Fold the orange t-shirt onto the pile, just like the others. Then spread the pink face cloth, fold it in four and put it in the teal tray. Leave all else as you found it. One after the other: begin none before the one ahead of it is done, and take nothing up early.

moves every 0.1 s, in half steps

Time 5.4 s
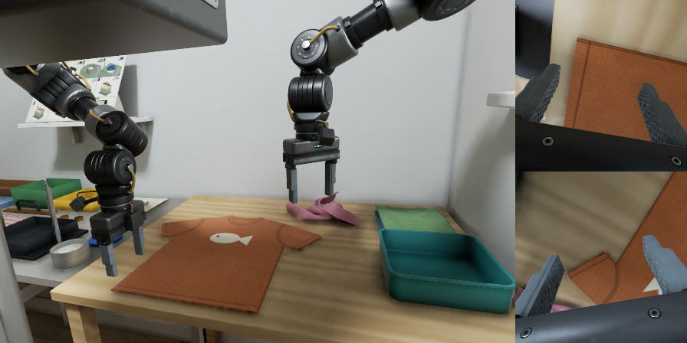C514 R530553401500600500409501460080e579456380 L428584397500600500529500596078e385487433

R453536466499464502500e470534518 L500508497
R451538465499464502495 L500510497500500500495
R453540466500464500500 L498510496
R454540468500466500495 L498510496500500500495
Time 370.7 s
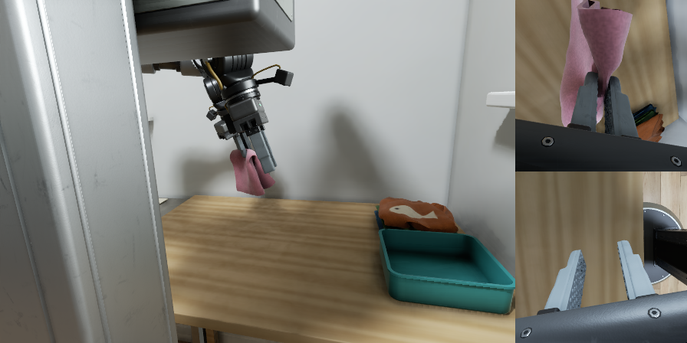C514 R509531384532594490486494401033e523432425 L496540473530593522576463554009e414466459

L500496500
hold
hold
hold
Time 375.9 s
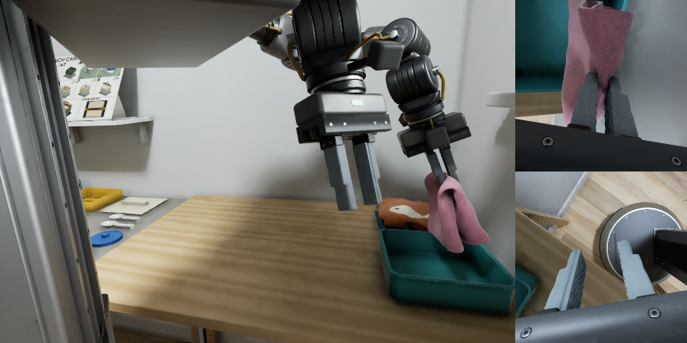C514 R532531331512594469414494449033e573432345 L598545389536593489589463473009e535469444

L509522487
L509524491
L509524491
L509528494
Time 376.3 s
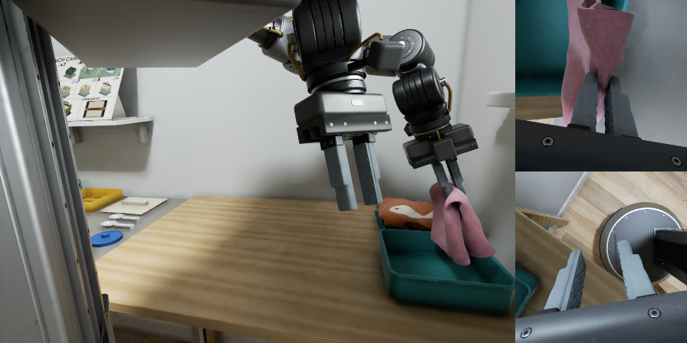C514 R532531331512594469414494449033e573432345 L600551387536593489589463473009e536472440

L509532494
L509532494
L509530494
L510530497
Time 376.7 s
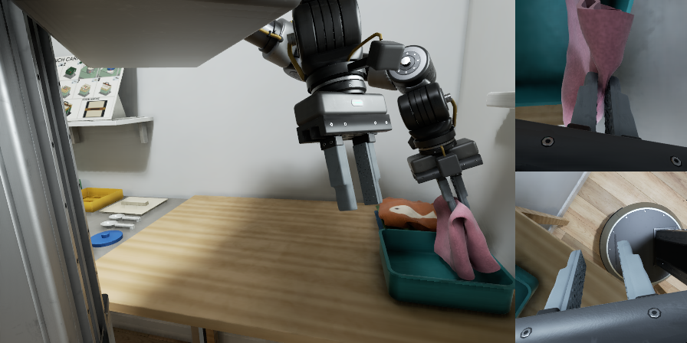C514 R532531331512594469414494449033e573432345 L602558386535593489589463473009e536476437

L510530497
L510530497
L507530497
L498528499
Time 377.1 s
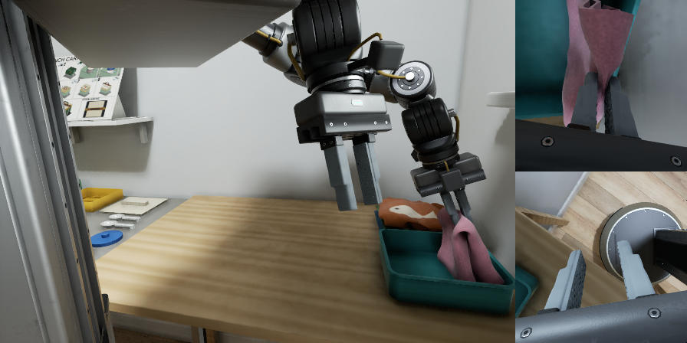C514 R532531331512594469414494449033e573432345 L604565385535593489589463473009e536479433

L492524501
L484524506
L480522508
L478522507
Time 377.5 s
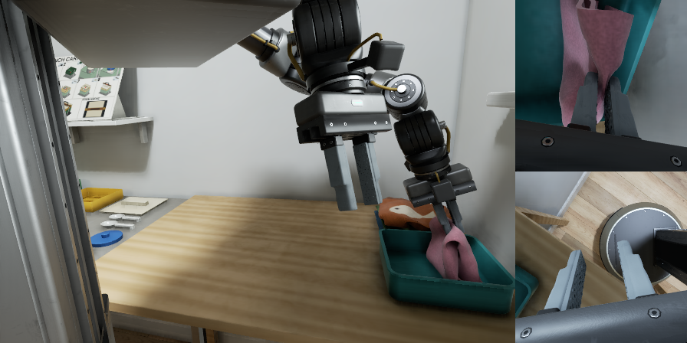C514 R532531331512594469414494449033e573432345 L600570387536593489589463473009e533483434

L481522506500500503500
L483520503502502504500
L485518504502502504500
L485516504
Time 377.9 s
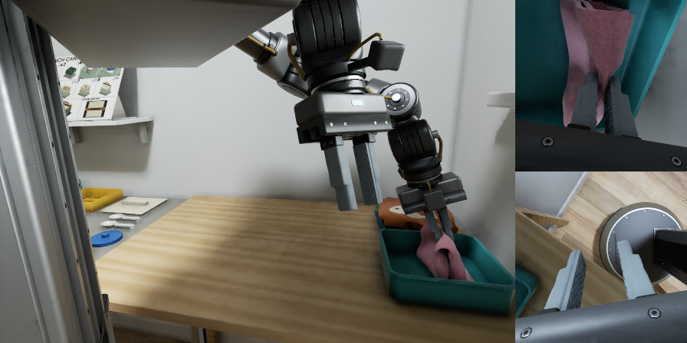C514 R532531331512594469414494449033e573432345 L597574388533594490590465473009e532485435

L485516504500500503500
L487514505502500504500
L488512504
hold
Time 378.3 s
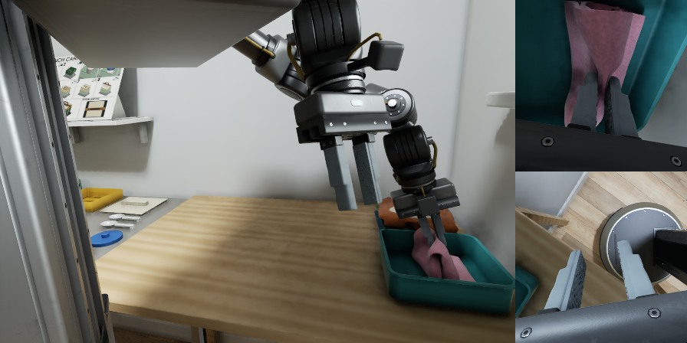C514 R532531331512594469414494449033e573432345 L594577388532594490590467473009e531486435

L497502500
hold
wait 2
L497504500500500503500
L493508503501500506500
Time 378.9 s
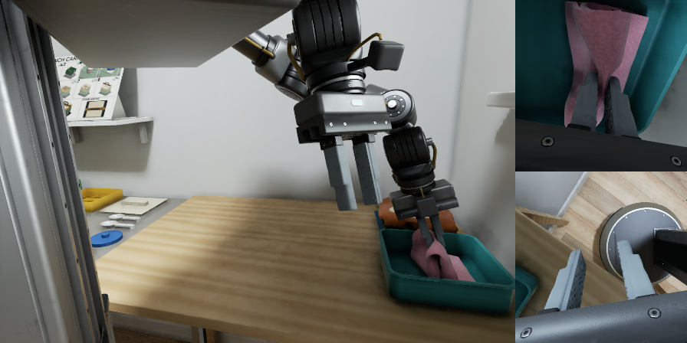C514 R532531331512594469414494449033e573432345 L593578389530595491591468473009e531487435

L492508501
L492508501500502503500
L490508503502502504500
L490508503502500504500
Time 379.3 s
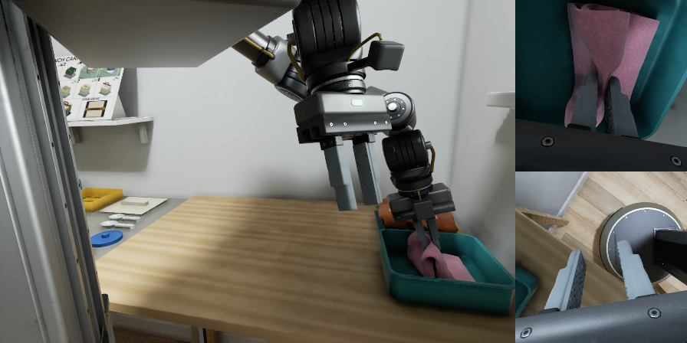C514 R532531331512594469414494449033e573432345 L591580389528596491592471472009e530487434

L490508503502500504500
L490508503501502506500
L492508501501502506500
L492508501502500504500
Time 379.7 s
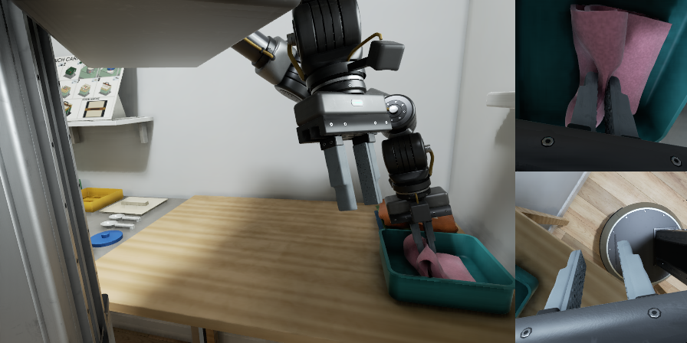C514 R532531331512594469414494449033e573432345 L590582390525597492592474472009e531488433

L490508503502500504500
L492508504501500506500
L492508504501500506500
L490508503504500505500
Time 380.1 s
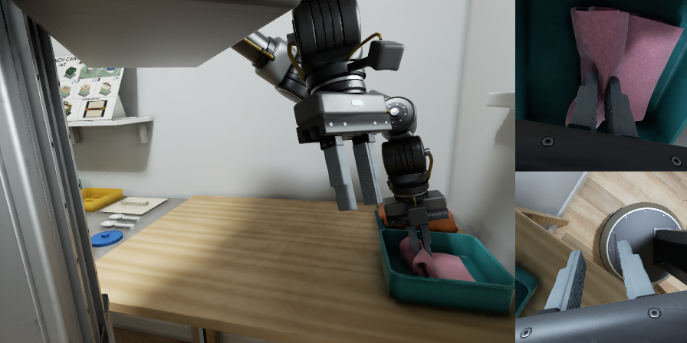C514 R532531331512594469414494449033e573432345 L588584391521597493593477472009e531488432

L492508501504500505500
L492508501501500506500
L490508503501500506500
L490508503503500507500
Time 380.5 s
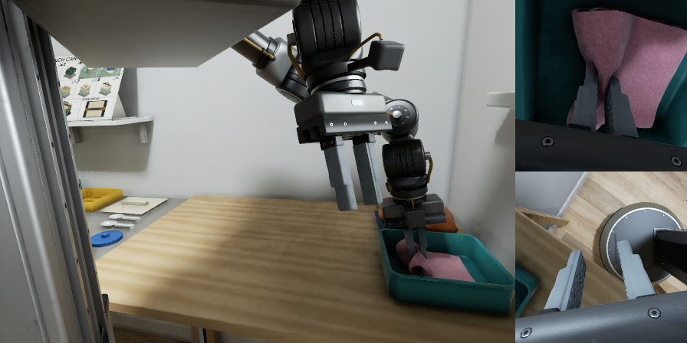C514 R532531331512594469414494449033e573432345 L586586391518598494594481472009e531489431

L492508501503500507500
L492508501503500507500
L490510503503500507500
L492510501503500507500
